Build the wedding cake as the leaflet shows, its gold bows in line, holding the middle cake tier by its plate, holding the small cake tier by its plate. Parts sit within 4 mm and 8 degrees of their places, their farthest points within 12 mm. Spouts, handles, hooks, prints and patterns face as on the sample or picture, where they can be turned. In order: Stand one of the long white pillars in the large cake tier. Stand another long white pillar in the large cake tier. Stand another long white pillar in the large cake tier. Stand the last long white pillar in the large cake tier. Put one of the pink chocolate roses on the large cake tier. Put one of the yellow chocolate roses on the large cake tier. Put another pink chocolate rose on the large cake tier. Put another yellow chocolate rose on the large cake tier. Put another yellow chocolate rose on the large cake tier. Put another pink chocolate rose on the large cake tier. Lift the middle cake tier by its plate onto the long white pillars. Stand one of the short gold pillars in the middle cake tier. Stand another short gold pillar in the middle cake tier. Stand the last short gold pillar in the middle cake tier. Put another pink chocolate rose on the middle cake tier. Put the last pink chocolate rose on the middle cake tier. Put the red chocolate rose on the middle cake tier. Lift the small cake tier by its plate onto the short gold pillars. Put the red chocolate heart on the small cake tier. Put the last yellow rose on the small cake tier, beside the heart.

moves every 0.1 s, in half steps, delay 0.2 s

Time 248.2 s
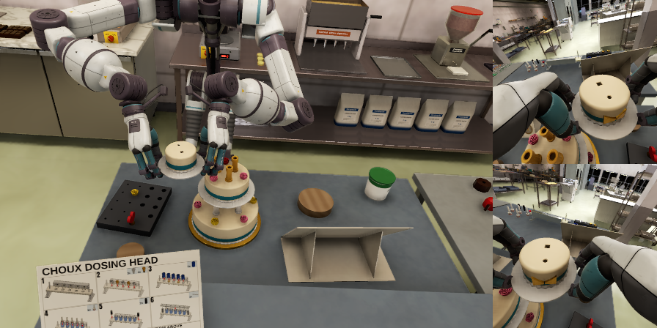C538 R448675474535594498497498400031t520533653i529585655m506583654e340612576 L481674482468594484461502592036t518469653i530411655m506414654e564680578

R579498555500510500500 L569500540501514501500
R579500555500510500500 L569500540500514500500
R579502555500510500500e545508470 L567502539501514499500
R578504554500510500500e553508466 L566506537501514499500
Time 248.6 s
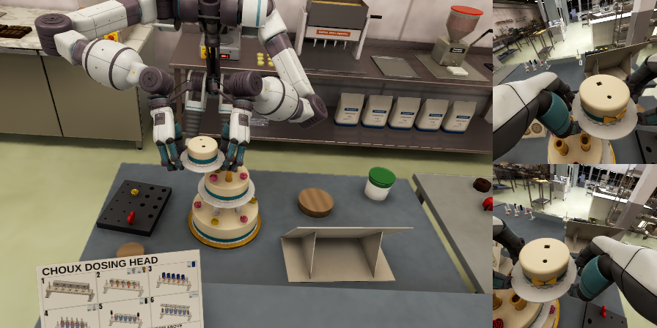C538 R463676486535594495488499401031t520533653i529585655m506583654e345615572 L496674490467593488470502595036t518469653i530411655m506414654e580681589

R574506549500510500500e551510467 L562508536500512500500
R560510540501508501500 L548514529500510500500
R543508526499504501500 L532510520500508500500
R523504514 L512506511
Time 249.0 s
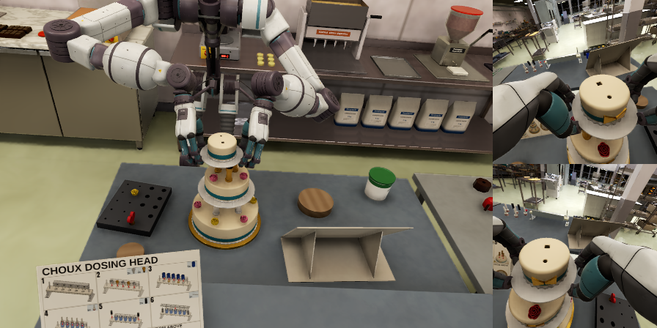C538 R477678496534594492479499402031t520533653i529585655m506583654e354617566 L511676497466594490478502597036t518469653i530411655m506414654e595679601

R510502505500500500500
hold
hold
R507506502 L494508503500502500500e504496502
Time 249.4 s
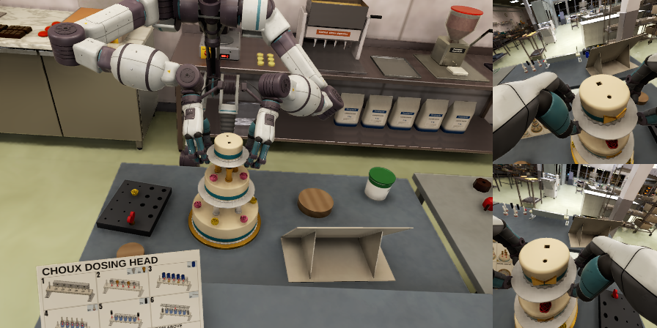C538 R481679499534594491477499403031t520533653i529585655m506583654e358619564 L514678499466594491480502598036t518469653i530411655m506414654e600678606

R508516503 L494516503
R507518502500500500500 L494520503
R506514500 L494518503500502500500
R507512502 L496516501
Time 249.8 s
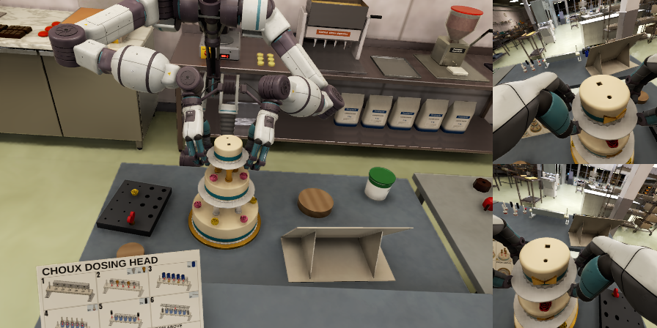C538 R481682499534594491477499403031t520533653i529585655m506583654e358620564 L514680499466594492480501598036t518469653i530411655m506414654e600678607

R508514503 L496514501
R508514500 L500514503
R507512502 L500512503500502500500
R507506502499500501500 L500506503
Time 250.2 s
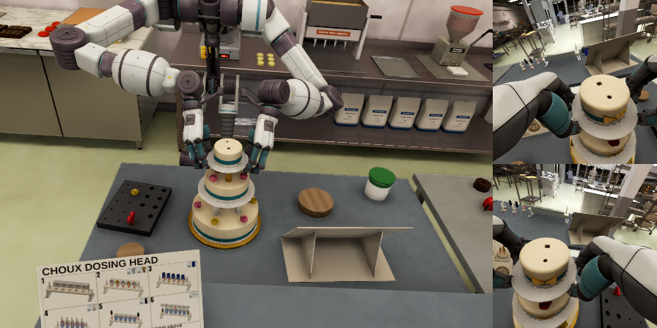C538 R481685499534594491477500403031t520533653i529586655m506583654e358623564 L514684499466594492481501598036t518469653i530411655m506414654e600679608

Re506494495 L499504501
Li500503499
R504498499m500501500
R503498500
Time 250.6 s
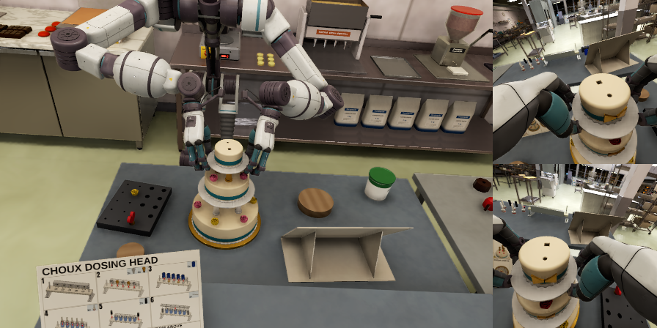C538 R481686499534594491476499403031t521533654i530585655m506583654e359623564 L515685499465593492481501598035t520468653i530412655m506414654e601679609

R497498500t501499499i500499499m500502500 L501500501t502499500m500499500
R492498500t501497500i500501500m500503500 L508500503t502501500i500501500
R477498502t500496500i500502500m500503500 L524500503t501503500m500499500
R464496502 L538498503i500499500
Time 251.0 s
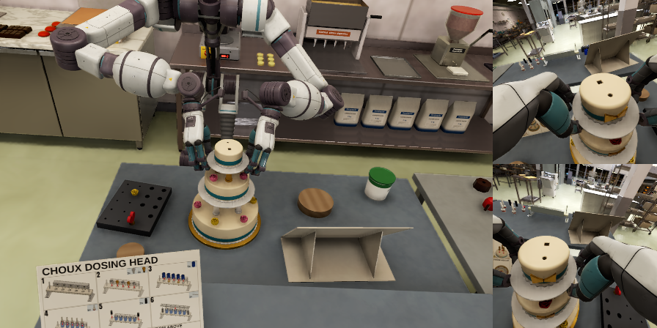C538 R481686499534594491476499403032t521532653i530585654m506585654e359623564 L515685499465593492482501598035t520468653i530413654m506414654e601680609

R459484502 L542486502t500502500
R463474504e468478518 L537474502
R476480500 L521478500
hold
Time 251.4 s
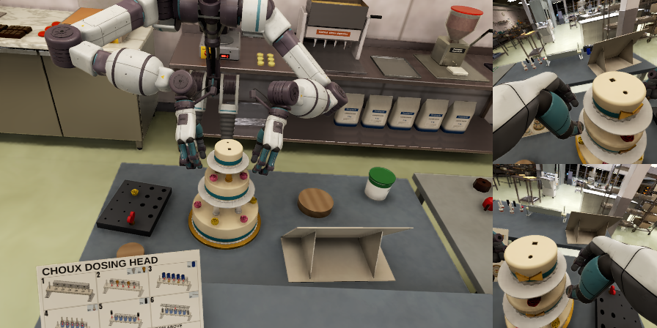C538 R474684500534594491477499403037t521529653i530587655m506587654e353623567 L523683500465594492482501598038t521471653i530413654m506413654e605677613

hold
hold
R500498500
hold
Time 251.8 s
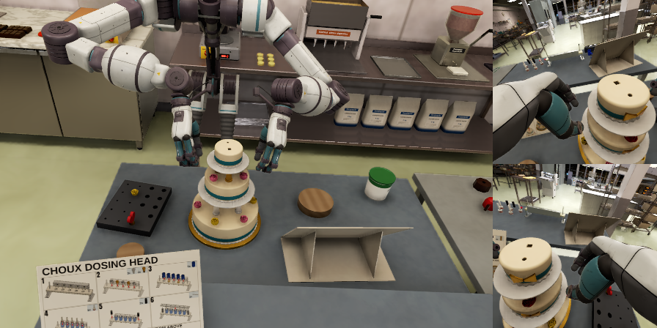C538 R472683500534594491477499403038t521529653i530587655m506587654e351620569 L524682500465594492482501598038t521471653i530413654m506413654e607675613

hold
R499498501
hold
hold
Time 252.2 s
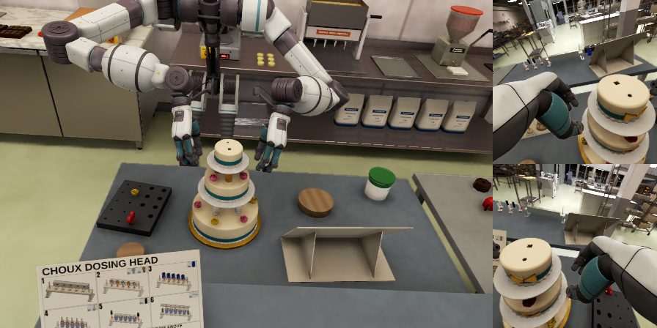C538 R472682500534594491477499403038t521529653i530587655m506587654e351620569 L524681500466594492482501598038t521471653i530413654m506413654e607675613

hold
R499480499500498500500t500504500i500496500m500497500 L504474502500502500500
R492464497500492500500i500498500m500499500 L514454506500508500500
R475480490498480504500t501508499i500495499m500498500 L547462522500518500500
R461518487495470507500t500501500i500499500m500498500 L576492539500528500500
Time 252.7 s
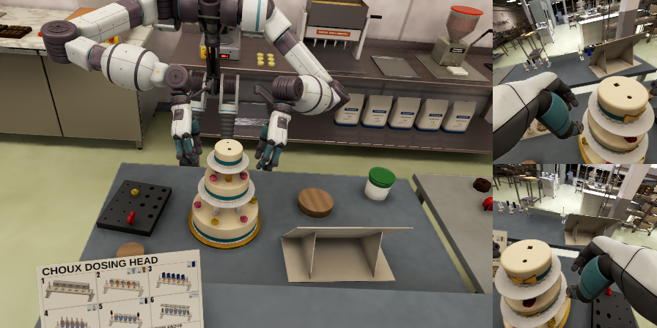C538 R471680500534594491478499402034t521531653i530585655m506586654e350620569 L525678500465594493483502599038t521471653i530413654m506413654e607675613

R454536485495464507500t500503499i500497499e456496532 L579506539500528500500
R454538485495462507500t499498500i500501500m500499500e460492531 L562510530500522500500
R454538482495462507500e466492528 L535508515501512501500
R454540482495462507500i500501501e473494524 L511502503
